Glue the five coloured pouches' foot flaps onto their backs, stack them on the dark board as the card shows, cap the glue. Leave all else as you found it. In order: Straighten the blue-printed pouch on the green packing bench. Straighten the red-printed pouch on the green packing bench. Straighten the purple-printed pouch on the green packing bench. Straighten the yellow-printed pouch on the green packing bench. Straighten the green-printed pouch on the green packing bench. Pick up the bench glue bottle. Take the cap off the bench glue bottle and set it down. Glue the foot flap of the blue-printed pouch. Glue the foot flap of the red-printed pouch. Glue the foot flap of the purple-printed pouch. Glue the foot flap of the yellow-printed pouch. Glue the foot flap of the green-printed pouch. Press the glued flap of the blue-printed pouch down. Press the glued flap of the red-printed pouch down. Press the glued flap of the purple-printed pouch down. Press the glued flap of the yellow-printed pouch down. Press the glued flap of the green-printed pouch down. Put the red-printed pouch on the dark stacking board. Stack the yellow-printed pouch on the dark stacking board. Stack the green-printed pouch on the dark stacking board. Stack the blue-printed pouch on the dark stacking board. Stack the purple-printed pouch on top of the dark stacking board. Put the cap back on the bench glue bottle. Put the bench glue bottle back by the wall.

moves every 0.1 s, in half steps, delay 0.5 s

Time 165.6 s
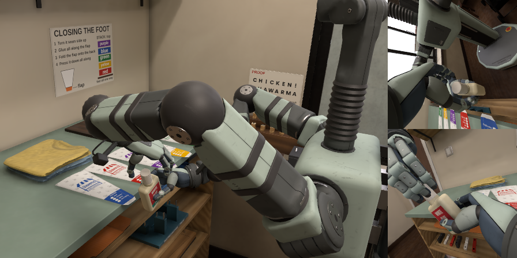C520 R480614444452530417412481544022t514519604i517554605m503554605r489553602e547575529 L482598438498594534401503487066t513503603i517424605m503424605r489425602e506537371

L502498498499522508500
hold
L500500498
L502500498
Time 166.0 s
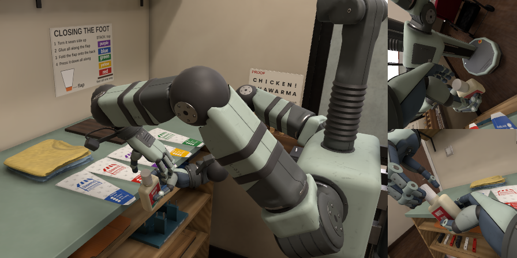C520 R480614444452530417412481544022t513519604i517554605m503554605r490553602e547575529 L481599438498594535408485537062t512498605i517424605m503424605r489424602e510533385

L495502493507502491500
L487506489514504483500
L487506487511502487500
hold
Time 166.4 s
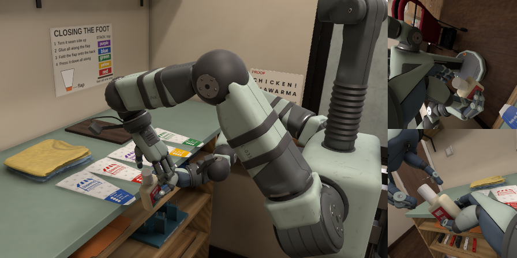C520 R480614444452529417412481544022t513519604i517554605m503554605r490553602e547575529 L482598438498594535423477559062t512498605i517424605m503424605r489424602e516529394

hold
Li500503501m500502500r500502500
Lt500496500i500507501m500505500r500505500
Lt500493500i500510500m500508500r500508500
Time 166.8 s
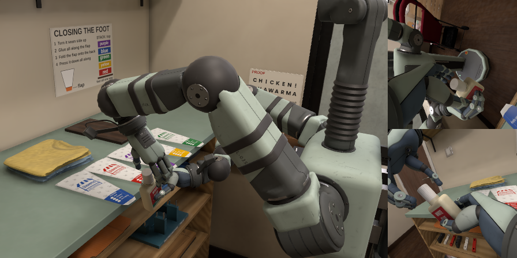C520 R480614444452529417412481544022t513519604i517554605m503554605r490553602e547575529 L480599437505592539422479559062t512498605i517424605m503424605r489424602e511533390

Lt500490500i500510500m500510500r500510500
Lt500490500i500509500m500511500r500511500
Lt500490500i500510500m500511500r500511500
Rt501530489r500495498 Lt500490500i500510500m500511500r500511500
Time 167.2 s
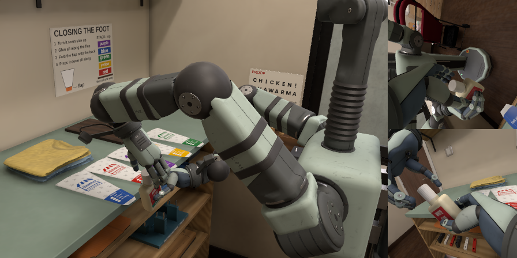C520 R480614444452529417412481544022t513519604i517554605m503554605r490553602e547575529 L480599436507591541422479559061t512498605i517424605m503424605r489424602e509534388

Lt500490500i500509500m500511500r500511500
Lt500489500i500507500m500506500r500506500
Lt500495500m500506500r500505500
Lt501494498i500506498m500502499r500505500
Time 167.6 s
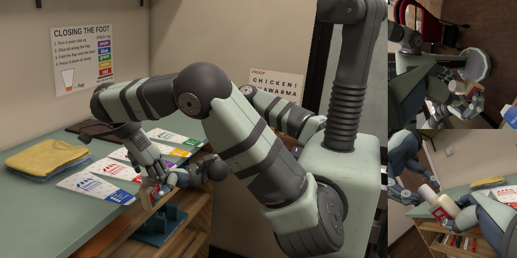C520 R480614444452529417412481544022t513519604i517554605m503554605r490553602e547575529 L480599436507591541422479559041t512489605i517436606m503435605r489435602e509534388

Lt502481493i500513495m500506497
Lt504469486i499519492m501509495
Lt504467484i499520491m501509495
Lt503467484i499523490m501511495r500502500
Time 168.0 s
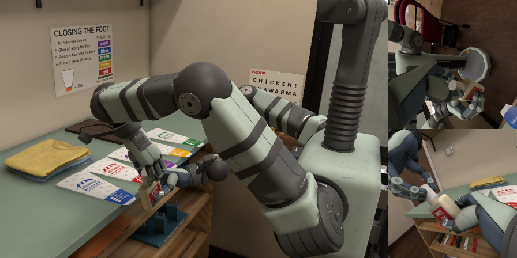C520 R480614444452529417412481544022t513519604i517554605m503554605r489553602e547575529 L480599436507591541422479559019t512478605i517446606m503447606r489448602e509534388

Lt503468485
Lm500512495r500502500
L502498500500492498500
L502498500498458482500
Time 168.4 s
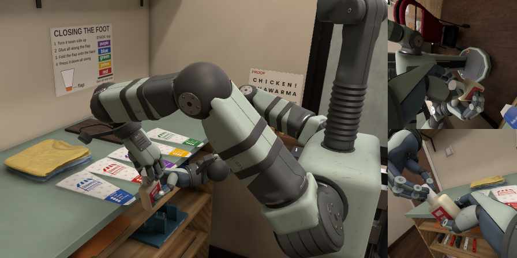C520 R480614444452529417412481545022t513519604i517554605m503554605r489553602e547575529 L480599436507591541422479559016t513476604i517447606m503448605r489452602e509534388

L500498498495428467500
L499500494496446474500t504470486i498522491
L502498496499480490500t508471487i498520492
L504496502500496500500t510473488i498519492m502512495
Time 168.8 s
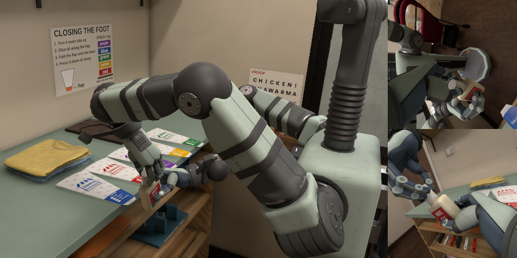C520 R480614444452529418412481545022t512519604i517554605m503554605r489553602e547575529 L480599436507591541422479559015t513475604i519447606m503448605r489454602e509534388

Rt500530488m501492497 Lt511474489
L502498500t509476491i495517493m502510496
Lt510475491i501517494m502509496
Lt508475491i502517494m501507497
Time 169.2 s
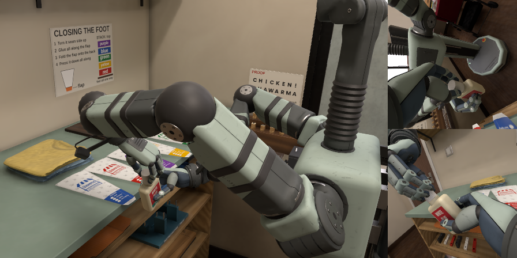C520 R480614444452530417412481544022t513519604i517554605m503554605r489553602e547575529 L479600436507591541404495528015t507475604i518448606m502447606r489455602e503540377

Lt506480493i498516494m500505498
L502498500501486494500t505485496i498514495m500504499
L502498498497462484500t505484495m500504498
L502498496498460482500t506482494i499515494
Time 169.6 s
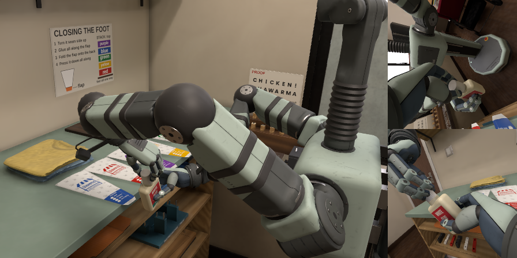C520 R480614444452529417412481544022t513520604i517555605m503554605r489554602e547575529 L480599436507591541404496526016t510476604i515447606m503449605r489455602e503540377

L502498498499478490500t507480493i499515494
Lt509479493i499515494m500506498
hold
Lt510480493
